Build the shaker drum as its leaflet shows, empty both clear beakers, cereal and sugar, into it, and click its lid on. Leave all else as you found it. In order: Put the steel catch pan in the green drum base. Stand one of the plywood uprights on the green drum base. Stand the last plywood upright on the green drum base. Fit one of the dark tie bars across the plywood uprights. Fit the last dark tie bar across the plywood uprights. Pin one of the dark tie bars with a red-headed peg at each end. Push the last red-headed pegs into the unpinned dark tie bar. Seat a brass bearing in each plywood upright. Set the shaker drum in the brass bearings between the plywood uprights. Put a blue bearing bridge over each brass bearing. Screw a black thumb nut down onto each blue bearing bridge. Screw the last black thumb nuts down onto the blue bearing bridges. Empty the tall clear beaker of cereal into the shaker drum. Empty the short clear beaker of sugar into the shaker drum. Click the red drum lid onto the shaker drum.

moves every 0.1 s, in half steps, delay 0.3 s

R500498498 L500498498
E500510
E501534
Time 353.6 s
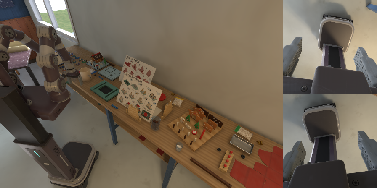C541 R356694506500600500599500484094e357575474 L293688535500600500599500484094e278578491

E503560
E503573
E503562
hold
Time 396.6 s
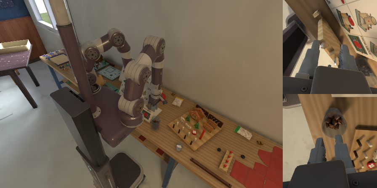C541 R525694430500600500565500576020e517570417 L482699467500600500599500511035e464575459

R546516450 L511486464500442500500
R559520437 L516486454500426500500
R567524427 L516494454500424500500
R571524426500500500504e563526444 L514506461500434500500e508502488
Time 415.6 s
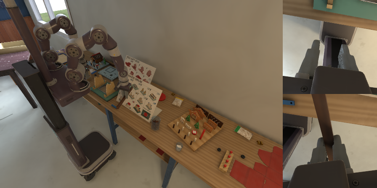C541 R468689460500600500592500460015e442568455 L369698538500600500575500434035e358572530

R422508581501556502500
R423508582501556502500
R431508589501556502500
R438508593501554502500
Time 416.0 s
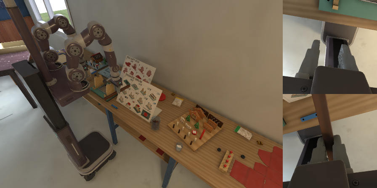C541 R449691479501600499563499422015e432567472 L367698540500600500575500434035e356572531

R448506598503552500500
R457506600503550500500
R464508605503550500500
R466508607501548502500
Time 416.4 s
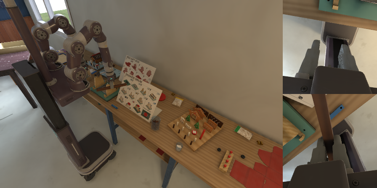C541 R435693499501600499526499403015e423570486 L367698540500600500575500434035e356572531

R467506605503548500500
R467506605503548500500
R467506605503548500500
R468506607503548500500
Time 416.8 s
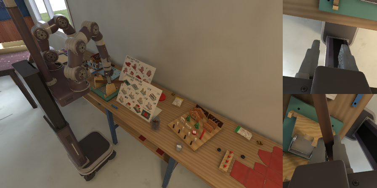C541 R427695522501600499489499401015e416575498 L367698540500600500575500434035e356572531

R468510607503548500500
R470518600503546500500
R477546578503534500500
R487576546503520500500
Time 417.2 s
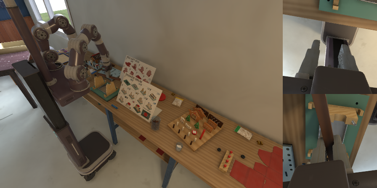C541 R421697545501600499454499411015e410585508 L366698540500600500575500434035e356572531

R494588521503510500500
R500588503
R502580496
R502570496
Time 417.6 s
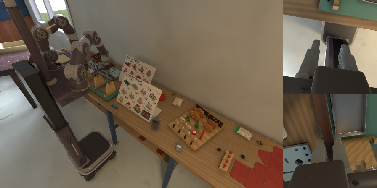C541 R416709559500600499435499424015e409601517 L366698540500600500575500434035e356572531

R502554499
R502538499
R500518497
hold
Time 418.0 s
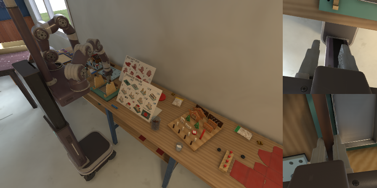C541 R416724560500600499435500424015e409612520 L366698540500600500575500434035e356572531

hold
R500498497
hold
hold
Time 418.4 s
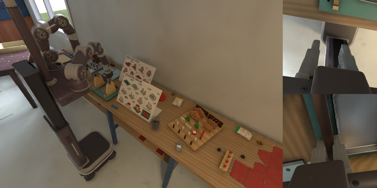C541 R416730560500600500435500424015e409616520 L366698540500600500575500434035e356572531

R502498496
R503498495 L502498496
hold
R502498499
hold
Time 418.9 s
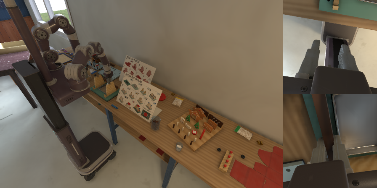C541 R417730559500600500435500424015e409616520 L367698540500600500575500434035e356572531

hold
hold
R499502496
R498504494502500499500
R497506497
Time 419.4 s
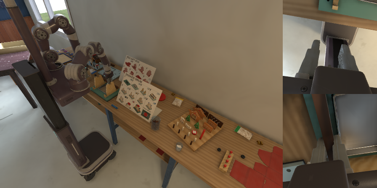C541 R417730560500600500435500424015e410616520 L367698540500600500575500434035e356572531

R499508498
R500510497
R500510497
R500510497
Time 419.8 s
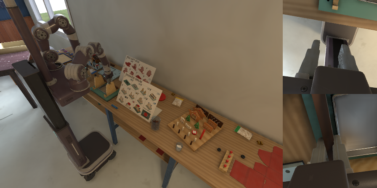C541 R417731559501600500435501424015e409617520 L367698540500600500575500434035e356572531

R500508497
R500510497
R499510498
R499510498
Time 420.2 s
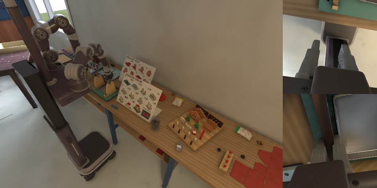C541 R417734559501600500435501424015e409620521 L367698540500600500575500434035e356572531

R500510497
R500510497
R499510498
R499508498
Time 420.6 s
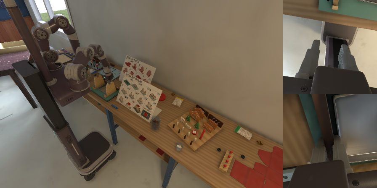C541 R417736559501600500435501424015e409622521 L367698540500600500575500434035e356572531

R500508497
R500510497
R500512497
R500498497
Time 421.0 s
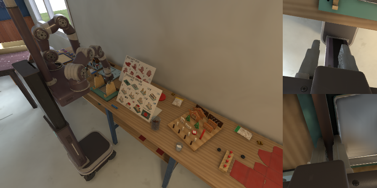C541 R417738560501600500435501424015e409624521 L367698540500600500575500434035e356572531

hold
hold
hold
hold
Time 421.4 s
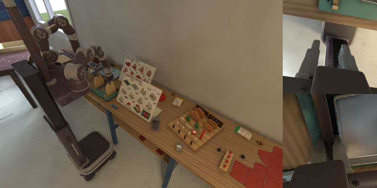C541 R417738560501600500435501424015e409624521 L367698540500600500575500434035e356572531

hold
R500498497500500500513
hold
hold
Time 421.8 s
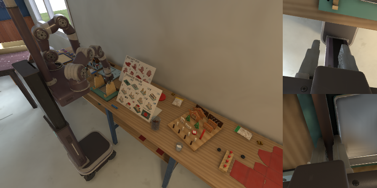C541 R417738559501600500435501424015e409624521 L367698540500600500575500434035e356572531

hold
hold
hold
hold
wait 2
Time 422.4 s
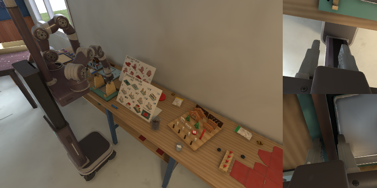C541 R417738559501600500435501424028e409624521 L367698540500600500575500434035e356572531

hold
R499482498
R502464499500498500500
R516452500501480502500
R533450501504460502500
R544458504505444503500
R552470505504436505500
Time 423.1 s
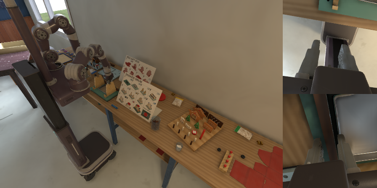C541 R417733559501600500437501422028e410618520 L367698540500600500575500434035e356572531

R548480503504440505500
R541482504504448502500
R528486502503462500500
R517492498503476500500
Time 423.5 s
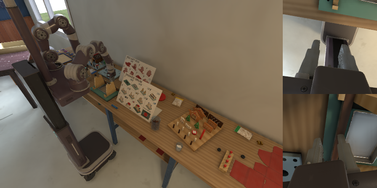C541 R426726560498600503469503405028e416613518 L367698540500600500575500434035e356572531

R509496498501488502500
hold
hold
hold
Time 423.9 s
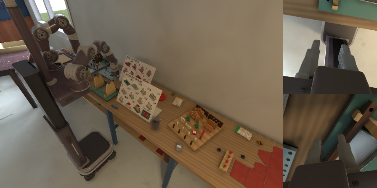C541 R433723561496600505499505400028e421612517 L367698540500600500575500434035e356572531

hold
R497498497
hold
R497498497
hold
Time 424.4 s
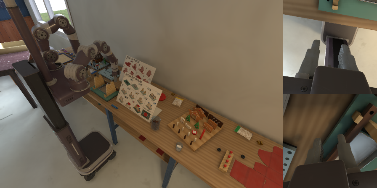C541 R433723561495600505500505400028e421613517 L367698540500600500575500434035e356572531

R499498498
hold
B500501500
B501507500
B503519501
B505533501
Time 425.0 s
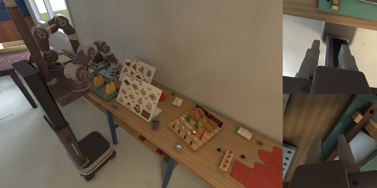C541 R433723561495600505500505400028e421613517 L367698540500600500575500434035e356572531

B507544501
B508552502
B508558502
B509560502
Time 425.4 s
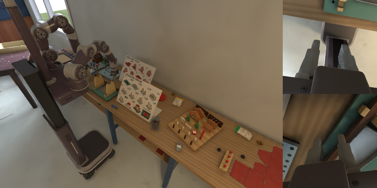C541 R429723566494600505500505400028e416613523 L363697544499600501575501434035e350572537

B509558502
B508553502
B506544501
B505534501
